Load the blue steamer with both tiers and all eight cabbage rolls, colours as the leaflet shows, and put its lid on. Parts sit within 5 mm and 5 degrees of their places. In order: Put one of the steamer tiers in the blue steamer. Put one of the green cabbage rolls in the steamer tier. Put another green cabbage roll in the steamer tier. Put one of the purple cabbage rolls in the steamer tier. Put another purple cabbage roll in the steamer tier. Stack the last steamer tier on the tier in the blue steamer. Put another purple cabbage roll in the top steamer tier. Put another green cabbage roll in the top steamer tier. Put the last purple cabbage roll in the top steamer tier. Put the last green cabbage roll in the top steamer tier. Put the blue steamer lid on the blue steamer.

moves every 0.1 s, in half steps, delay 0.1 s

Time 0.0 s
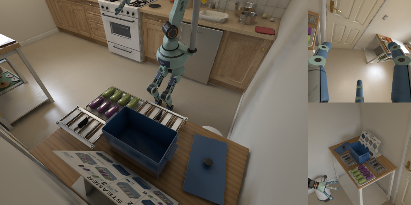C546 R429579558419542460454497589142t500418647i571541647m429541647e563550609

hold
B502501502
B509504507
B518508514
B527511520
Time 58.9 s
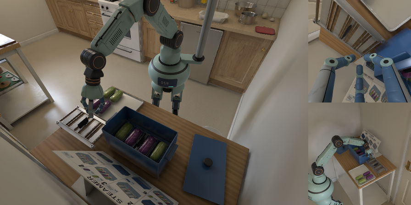C546 R427639368481594471591506458024t500480646i518510647m483510646e490547448

R436544525504516491500
R454532518503508494500
R471522513503504496500
R487512506
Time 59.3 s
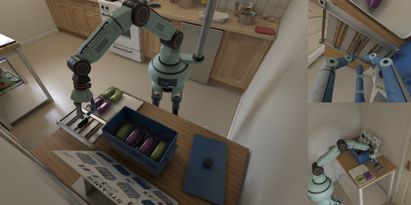C546 R413649374485596476585500448024t500480646i517510647m483510646e479557446

hold
hold
hold
R496512497
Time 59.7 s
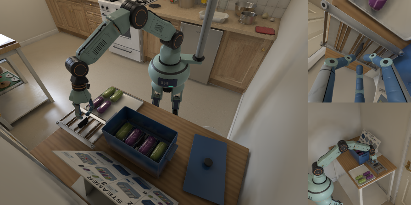C546 R411650374485596477585500447024t500480646i517510647m483510646e478558445

R493524493498500500500
R492534490
R492538490
R495534493
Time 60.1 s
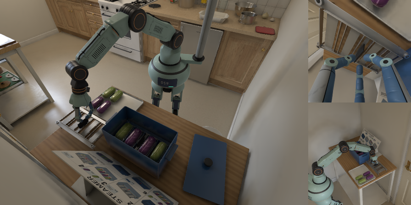C546 R410656373486596476585499447024t500480646i517510647m483510646e476561444

R497524493
R497516495
R498514498
R498508498
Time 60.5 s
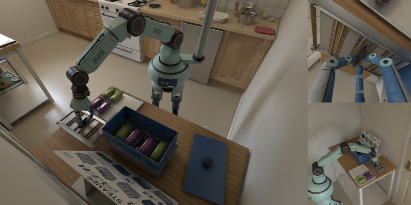C546 R409661372486596476585499447024t500480646i517510647m483510646e475566442

hold
R500500500
Rt500505500i495497500m504498500
hold
Rm504498500
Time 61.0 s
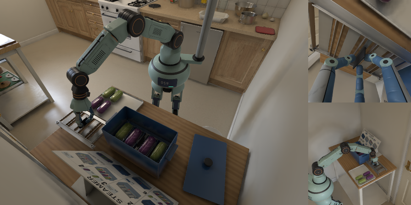C546 R409662371485596476585499447023t500481646i517509647m483510647e474566442

Rt500505500i495497500m504497500
Rt500505500i495497500m504497500
Ri495497500m504497500
Ri494497499m505497500
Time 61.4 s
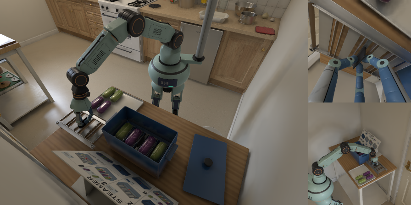C546 R409662371485596476585499447010t500487647i511506647m488507647e474566442

Rt500499500i499500499m505497500
Rm505497500
Rm506496499
Rt500513494i485490491m515491490
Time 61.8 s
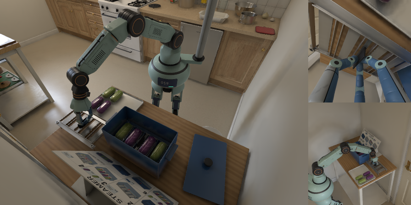C546 R409662371485596476585499447006t500487647i508506647m492505648e474566442

Rt500525485i471482477m527483475
Rt500533477i463478463m535479461
Rt500531477m534480463
hold
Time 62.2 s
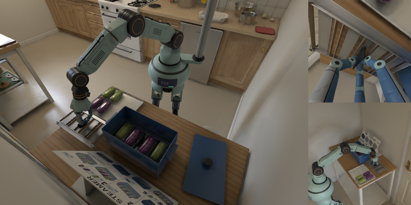C546 R409662371486596476585499447000t500490646i505504645m496504646e474566442

hold
hold
Rt500530478
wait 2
R495480507
R488462510
R490438510
R497420506
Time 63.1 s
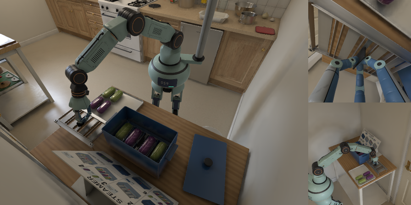C546 R408658372485596476585499447000t500490646i505504645m496504646e474565443

R504404501
R511400498
R513400494
R516400493
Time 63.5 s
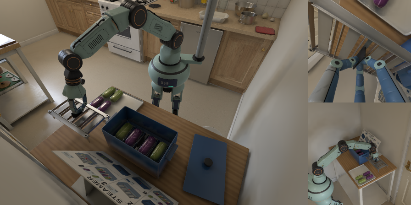C546 R408639373485596476585500447000t500490646i505504645m496504646e478557447

R526404491
R541414485
R561436477
R581462470
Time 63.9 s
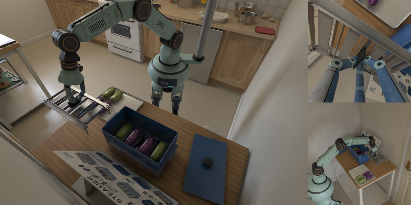C546 R414619371485596476585500447000t500490646i505504645m496504646e483551449

R591482468
R593494468
R591498468
R592498466
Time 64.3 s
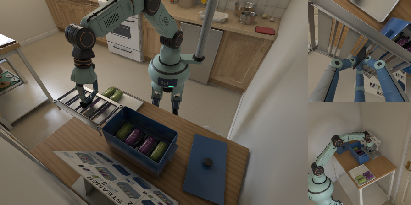C546 R433614364485596476585500447000t500490646i505504645m496504646e493544448

R594498466
R596498467
R593498468
R593496468
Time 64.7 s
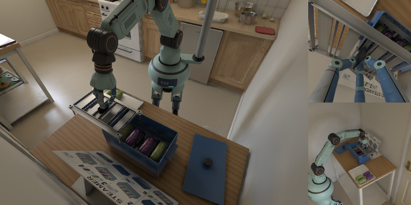C546 R453614356485596476585500447000t500490646i505504645m496504646e502541447

R596496467
R594498466
R585500469
R576502473
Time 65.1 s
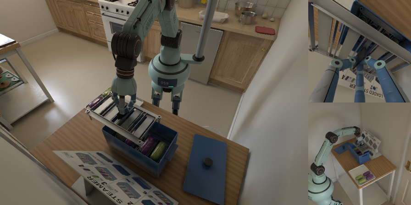C546 R473614349485596476585500447000t500490646i505504645m496504646e511540445

R556506482
R535510488
R515508495
hold
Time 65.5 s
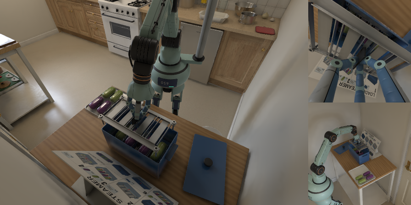C546 R486616344485596476585500447000t500490646i505504645m496504646e515541442

hold
hold
hold
hold
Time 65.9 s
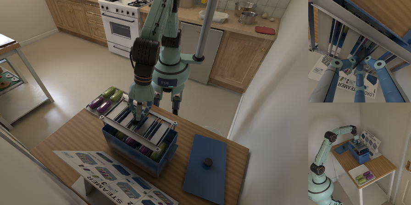C546 R486616344486596476585499447000t500490646i505504645m496504646e515541442

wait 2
R502514500500500498500
R502532500
R500544502
R500548502
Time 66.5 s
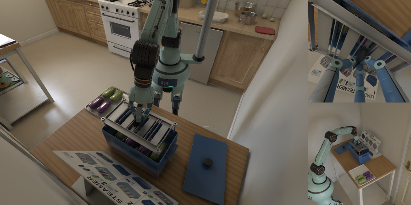C546 R486620344487596476585499447000t500490646i505504645m496504646e515542441

R500550502
R502550500
R502550502
R502550502
